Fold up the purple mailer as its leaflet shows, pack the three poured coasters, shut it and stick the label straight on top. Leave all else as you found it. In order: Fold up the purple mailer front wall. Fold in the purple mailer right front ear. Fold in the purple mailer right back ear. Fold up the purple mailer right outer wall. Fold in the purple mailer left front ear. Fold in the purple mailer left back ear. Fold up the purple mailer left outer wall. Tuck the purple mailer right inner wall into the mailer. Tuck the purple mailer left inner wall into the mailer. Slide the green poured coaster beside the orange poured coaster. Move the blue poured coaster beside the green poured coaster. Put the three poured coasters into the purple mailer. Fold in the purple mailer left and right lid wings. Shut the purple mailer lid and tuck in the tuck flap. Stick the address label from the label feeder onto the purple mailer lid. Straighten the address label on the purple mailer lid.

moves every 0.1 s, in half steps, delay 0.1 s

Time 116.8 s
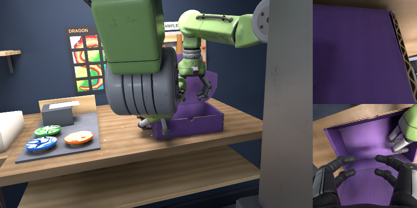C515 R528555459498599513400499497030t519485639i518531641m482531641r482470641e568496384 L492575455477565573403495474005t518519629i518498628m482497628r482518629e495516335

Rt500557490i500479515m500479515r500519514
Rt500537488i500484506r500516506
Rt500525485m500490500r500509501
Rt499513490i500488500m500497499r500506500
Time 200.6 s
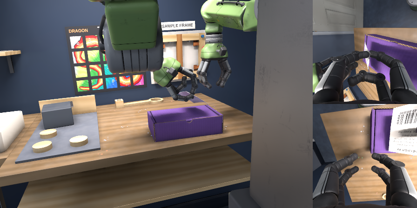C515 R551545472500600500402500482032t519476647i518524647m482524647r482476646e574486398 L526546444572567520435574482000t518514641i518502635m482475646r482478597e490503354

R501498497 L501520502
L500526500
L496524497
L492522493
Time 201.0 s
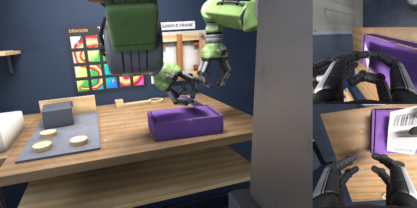C515 R551545472500600500402500482032t519476647i518524647m482524647r482476646e574486398 L526551444572567520435574482000t518514641i518502635m482475646r482478597e490504355

L489520492
L488520493
L488518493
L488518495
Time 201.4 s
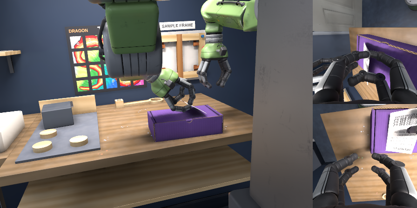C515 R551545472500600500402500482032t519476647i518524647m482524647r482476646e574486398 L523555443572567520436574482000t518514641i518502635m482475646r482478597e489505354

L489518496
L490516498
L493512499
L496508497
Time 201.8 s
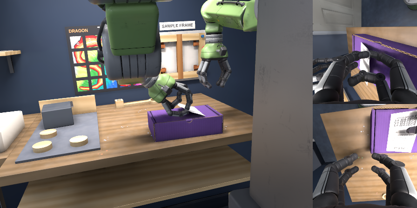C515 R551545472500600500402500482032t519476647i518524647m482524647r482476646e574486398 L521559443572567520436574482000t518514641i518502635m482475646r482478597e489506354

hold
hold
hold
R457504485
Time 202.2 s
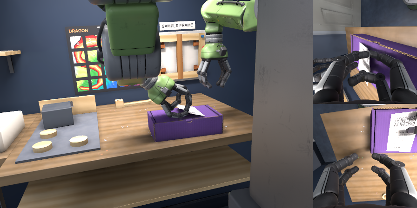C515 R551545472500600500402500482032t519476647i518524647m482524647r482476646e574486398 L521559443572567520435574482000t518514641i518502635m482475646r482478597e489506354

R413512474
R395516467
R397518468
R414536466
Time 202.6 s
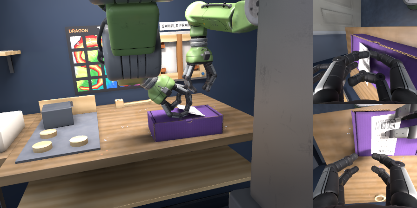C515 R531549466500600500402500482032t519476647i518524647m482524647r482475646e565486396 L521559443571567520435574482000t518514641i518502635m482475646r482478597e489506354

R437556467
R466550477
R491530491
R503520496
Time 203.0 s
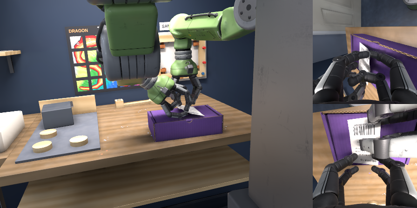C515 R522558461500600500402500482032t519476647i518524647m482524647r482475646e561488395 L521559443572567520436574482000t518514641i518502635m482475646r482478597e489506354

R503520496
R503520496
R503520496
R503512496 L499498503
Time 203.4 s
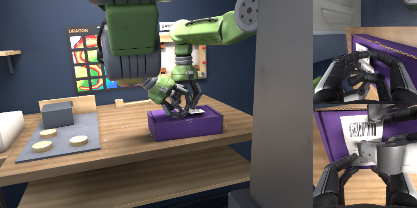C515 R522562461500600500402500482032t519476647i518524646m482524646r482475646e561490395 L521559443572567520436574482000t518514641i518502635m482475646r482478597e489506354

R503512496 L499500507
L501500511
Rt499499500r500500501 L500500513t501494498
L500500509t502493497
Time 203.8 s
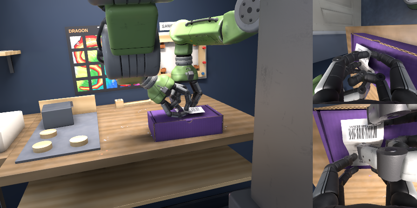C515 R522562461500600501402500482032t519476647i518524646m482524646r482475646e561489395 L521559444572567520435574483000t518514641i518501635m482475646r482478597e488505357

Rm500501501 Lt502491497
Lt502490496
Rm500502501 L503500501t501490496
Ri500501501 Lt499491496i500495503
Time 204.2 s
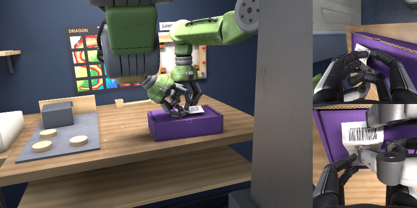C515 R522562461500600501402500482033t518475647i518524646m482524646r482475646e561490395 L521559445572567520435574482000t520512641i518499636m482475646r482478597e488505357

Lt498492497i500493504
Rt501500500 Lt497494498i500493504
Lt497499498i500493503
Lt498505500i500493503
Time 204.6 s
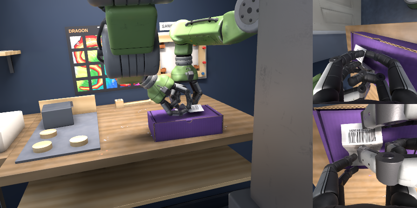C515 R522562461500600501402500482033t519475647i518524646m482524646r482475646e561490395 L521559445572567520435574482000t517507639i518491640m482475646r482478597e488505357

Rm500503501 Lt500506500i500493502
Lt502506500i500494501
Ri500502501 Lt503505500i500495501
Lt502502499i500495500
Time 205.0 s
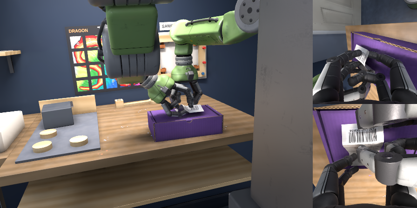C515 R522562461500600501402500482033t519475647i518524646m482524646r482475646e561490395 L521559445572567520435574482014t518513639i518484642m482475646r482478597e488505357

Rr500500501 Lt502497498i500495500
Rm500503501 Lt501492497i500495501
Lt501489496i500495501
Lt499489496
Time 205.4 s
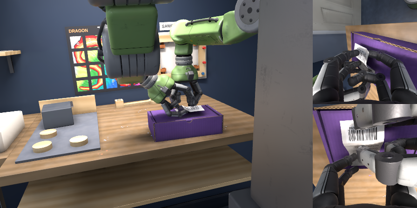C515 R522562461500600501402500482033t519475647i518524647m482524647r482476646e561490395 L521559445572567520435574482013t520507636i518478643m482475646r482478597e488505357

Lt498491496
Rm500503501 Lt498497498
L500500500t498504501
Rm500504501 Lt498508503
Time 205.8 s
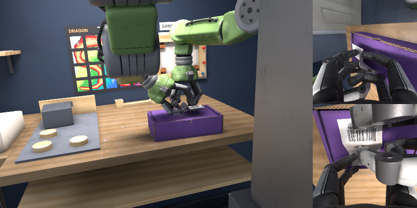C515 R522562461500600501402500482033t519475647i518524647m482524647r482476647e561490395 L521559445572567520435574482009t518501633i518476643m482475646r482479597e488505357

L498500501t499509504
Lt501510505
L500500500t502510504
Lt502506503
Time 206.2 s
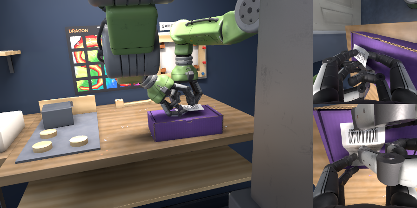C515 R522562461500600501402500482033t519475647i518524647m482524647r482476647e561490395 L521559445572567520435574482021t518513638i518476643m482475646r482478597e488505357

L500500496t502500500
L501500488t502492497
Ri500502501r500499501 L500500482t501489496
L498500479t500489496
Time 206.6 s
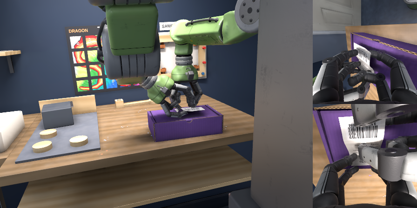C515 R522562461500600501402500482034t519475647i518525647m482524647r482476646e561490395 L521559443571567520435574482017t520509637i518476643m482475646r482478597e488506355

L498500483t498490496
L500500491t498494497
Lt498500499
Lt498505500
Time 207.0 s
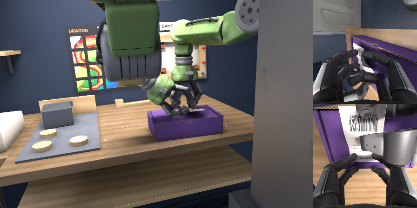C515 R522562461500600501402500482034t519475647i518525647m482524647r482476646e561490395 L520559441571567520435574482009t518501634i518476643m482475646r482478597e489506353

Ri500501500 Lt499506501
Rr500498501 Lt500506501
Rm500504501 Lt502507502
Lt502507502i500503501
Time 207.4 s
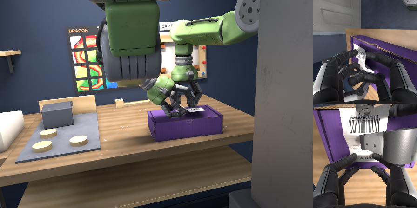C515 R522562461500600501402500482034t519475647i518525647m482524646r482476646e561490395 L520559441572567520435574482017t517509635i518476643m482475646r482478597e489506353

Lt502504502i500508498
Lt501498502
Lt500493500i500508497
Lt499492499i500507497
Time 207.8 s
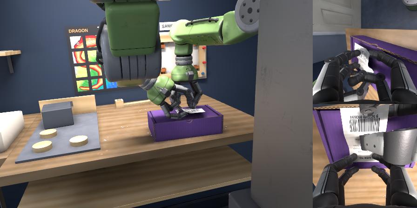C515 R522562461500600501402500482034t519475647i518525647m482524646r482476646e561490395 L520559441572567520435574482010t519510638i518484641m482475646r482478597e489506353

Lt498490497i500507497
Lt498493497i500507497
Ri500500501r500497502 Lt499499498i500507497
Lt500505500i500507496
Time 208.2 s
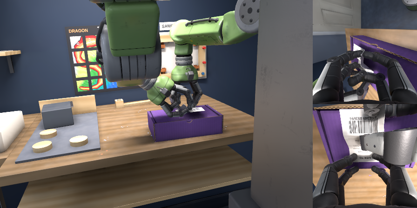C515 R522562461500600501402500482034t519475647i518525647m482524646r482476646e561490395 L520559441572567520435574482000t517503635i518489639m482475646r482478597e489506353

Lt501505500
Ri500501500 Lt502506500
Ri500501500 Lt502506501i500504498
Lt502505501i500504498
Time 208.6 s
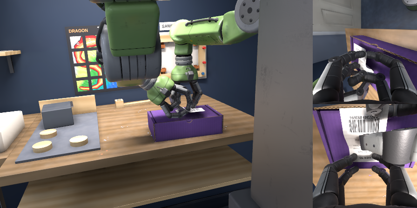C515 R522562461500600501402500482034t519475647i518525647m482525647r482476647e561490395 L520559441572567520435574482000t519510636i518495636m482475646r482478597e489506353

R503510496i500500499r500497501 Lt501501501
R503498496 Lt500497500i500502499
R503484496m500502501 Lt498492499
R502468504 L501498497i500502499
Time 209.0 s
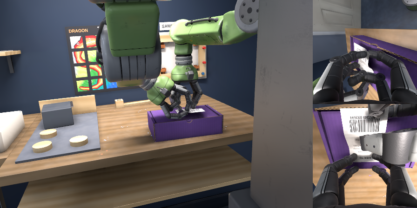C515 R522561461500600500402500482033t519475647i518525646m482527647r482474648e561489395 L520559441572567520436574482000t519510637i518496635m482475646r482478597e489506353

R500460509m500498499r500501499 Lt498492499
R500470513i500500501m500497499r500502499 L504494498499500507500t498492498
R499484516 L504492503498500514500t499493497
R500494518 L503496505496500520500t500495497
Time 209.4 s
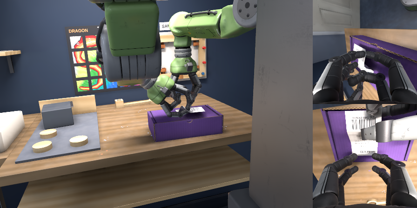C515 R522555464500600500402500482034t519475647i518525647m482525647r482475647e560486398 L520559441568570520432571482000t517506638i518494636m482475646r482479597e489506353

R499498516 L503502505496500520500t501499498
R500500509 L503508505496500515500
R499498503 L503510501498500510500
L502508499
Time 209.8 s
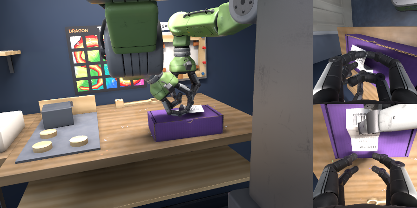C515 R521555467500600500402500482034t519475647i518525647m482525647r482475647e559484400 L520560442560578518425562480000t518508637i518495636m482475646r482479597e490505354

L501502497
hold
hold
hold
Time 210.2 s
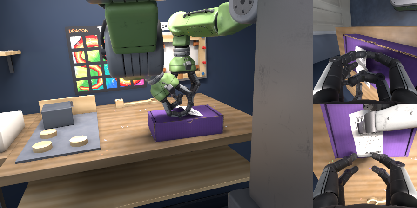C515 R521555467500600500402500482034t519475647i518525647m482525647r482475647e559484400 L520561442560578518424562480000t518508637i518495635m482475646r482479597e490505354

hold
hold
hold
L503494496500502500500
L503490496500506500500
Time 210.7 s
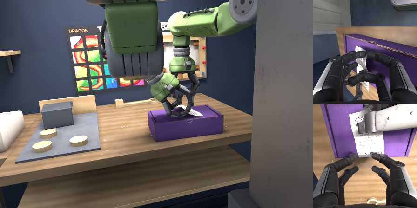C515 R521555467500600500402500482034t519475647i518525647m482525647r482475647e559484400 L520561442560578518424562480000t518508637i518495635m482475646r482479597e490505354

L504490498501510502500
L504492498501514502500
L504496498500516500500
L504502498499514498500
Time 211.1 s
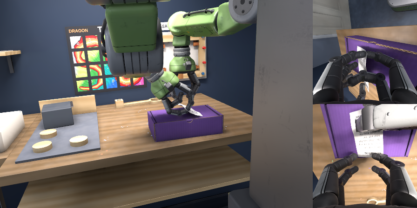C515 R521555467500600500402500482034t519475647i518525647m482525647r482475647e559484400 L521559442560579513422562487000t518508637i518495635m482475646r482478597e490504358

L504506498500508500500
L503508496
L501504497
hold
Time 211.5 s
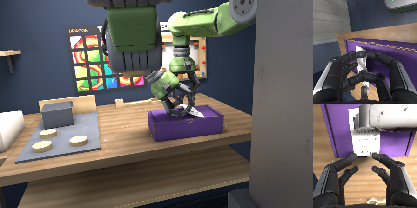C515 R521555467500600500402500482034t519475647i518525647m482525647r482475647e559484400 L521561442561579510422562490000t518508637i518495635m482475646r482479597e490504359

hold
hold
R504510496
R506520495
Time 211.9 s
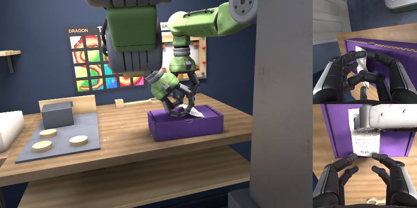C515 R521556467500600500402500482034t519475647i518525647m482525647r482475647e560484400 L521561442561579510422562490000t518508637i518495635m482475646r482479597e490504359

R504524496
R503522496
R501520497
R501520497 L500500500
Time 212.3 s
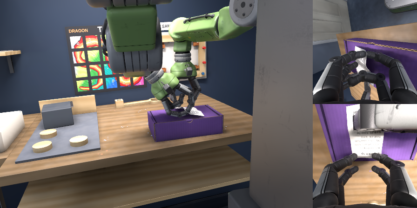C515 R522561467500600500402500482034t519475647i518525647m482525647r482475647e560486400 L521561442561579510422562490000t518508637i518495635m482475646r482479597e490504359

R501514497
R503512496 L501500502497502499500
L501502502486502498500
Rt499501500 L500504504473500495500
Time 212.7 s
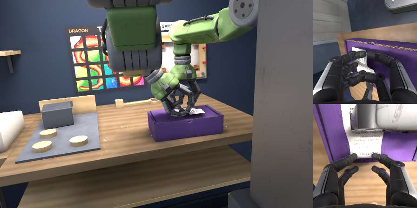C515 R522562467500600500402500482033t519475646i518524646m482525647r482475647e559486400 L521561442562578506422562489000t518508637i518495635m482475646r482479597e490502362

L499506507466500494500
L499504507464500495500
L499504507466500494500t501501501m500501501
Ri500501501 L500506509469500495500t501501500m500503501
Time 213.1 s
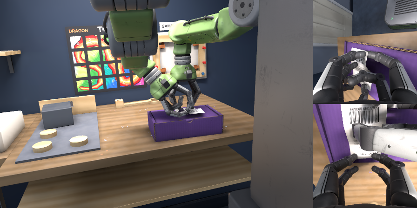C515 R522562467500600500402500482032t518476646i518524646m482525647r482475647e559486401 L521562442565574486425561473000t518509638i518495636m482474647r482479597e488496377

L500502509481500498500m500504501
Rt500500501 L499498507m500504500
L500500500498498501500t499498498i500503498m500500499
Ri500502501
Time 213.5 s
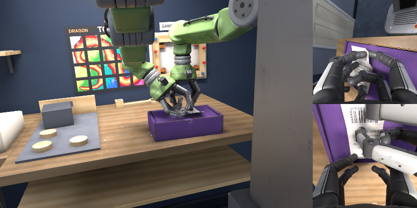C515 R522562467500600500402500482032t518476647i518524646m482525647r482475647e559486401 L521562443566572480426559468000t519510638i518497635m482478647r482479597e487492383

Rt501500501 Lt499496498
Lt499495497m500498500
Lt499494497
Lt500493497i500504498
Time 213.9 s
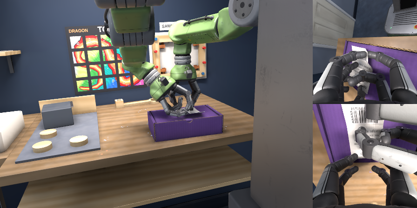C515 R522562467500600500402500482032t519477647i518525646m482525647r482475647e559486401 L521562443566572481426559467000t518509637i518496634m482476646r482479597e487492383

Rt500499500 L500498500i500493504
Rt500498500i500501501 Lt501493497
Lt502495497i500493503
Lt502499498i500493503
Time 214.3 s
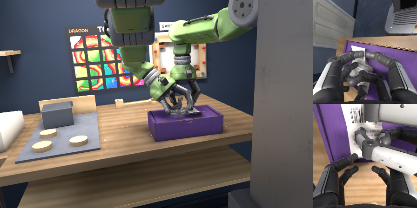C515 R522562467500600500402500482032t519476646i518524646m482525647r482475647e559486401 L521562444566572481426559467000t518505636i518490638m482476646r482479597e487492383

Lt502503499i500494502
Lt501505500i500494501
Ri500503502 Lt499506500i500495500
Rt500499501 Lt498505500i500496500
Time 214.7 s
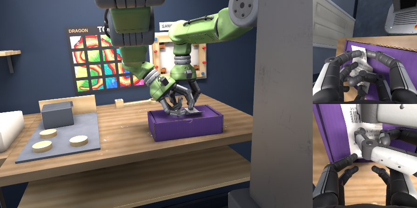C515 R522562467500600500402500482032t519476646i518524646m482525647r482475647e559486400 L521562444566572481426559467010t520510636i518483640m482476646r482479597e487492383

Lt498502500i500495500
Lt498497499i500495500
Lt498492499i500495500
Li500495500
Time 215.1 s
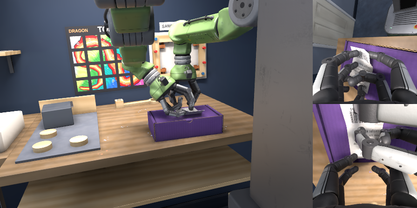C515 R522562467500600500402500482032t519476647i518524647m482525647r482475647e559486401 L521562443566572481426559467015t517509635i518478640m482476646r482479597e487492383

Lt500493500
Ri500504502 L500500496t502496501
L500500487t502500502
Ri500504501 L499498480t502505502
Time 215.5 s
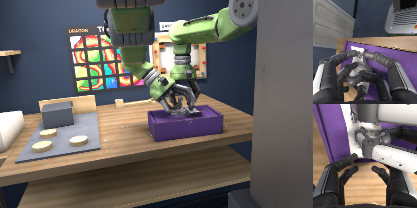C515 R522562467500600500402500482032t519476647i518524647m482525647r482475647e559486400 L521563443566572481426559467014t518505638i518475640m482476646r482479597e487493382

L499498476t502505500
Ri500505501 L500498478t502505500
L499498485t502505500
Rt499498501 Lt502505500
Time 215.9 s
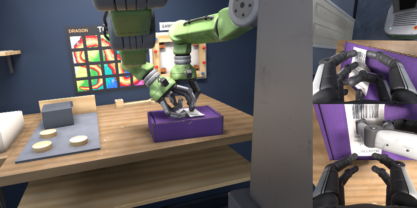C515 R522562467500600500402500482033t519476647i518525646m482525647r482475647e559486401 L521562440566572481426559467020t519511639i518475640m482476646r482479597e487494378

Rt499497501 Lt501503499
Ri500503502 Lt500500499
L498500492t498496498
Ri500502502 L497498486t498491496
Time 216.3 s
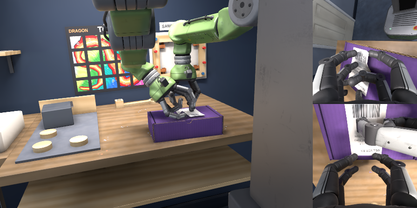C515 R522562467500600500402500482033t518476647i518525647m482525647r482475647e559486401 L521562439566572481426559467022t519512638i518475640m482476646r482479597e487494378

L497498481t498489495
L497498479t499489495
L496498478
L496498478t502498498
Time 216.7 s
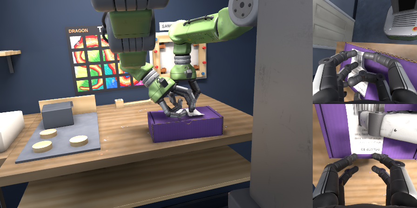C515 R521562467499600499402499482034t518475647i518525647m482525647r482475647e559486401 L520562436566572481426559467011t517501634i518475640m482476646r482479597e487495374

Rt500498500i500502501 L497498484t502505501
L500500491t502508504i500502501
Li500503501
Rt500499500 Lt500504503
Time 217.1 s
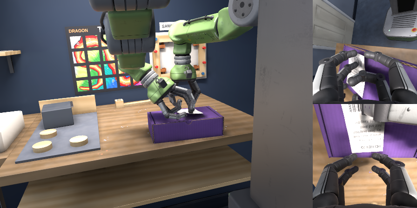C515 R521562467499600500402499482034t518475646i518525647m482525647r482475647e559486401 L519562434566572481426559467015t519507636i518476640m482475646r482479597e487496372

Li500503501
Li500503501
Rt500500501 L500496500t500525510i500486506m500488500r500513525
L495488498502502504500t500545509r500559549
